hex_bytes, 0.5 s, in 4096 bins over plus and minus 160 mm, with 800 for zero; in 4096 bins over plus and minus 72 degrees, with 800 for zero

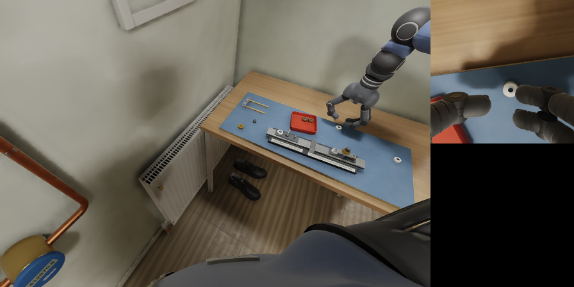R 529 551 561, -2 100 1, 73 2 -68, 25, tips 0 -24 158, 15 24 160, -15 23 160. Base. Camera 606, 0 78 62, 100 -1 0

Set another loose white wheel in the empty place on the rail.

8378A07FD7D980274FD5D800800800800800800800800800800800800
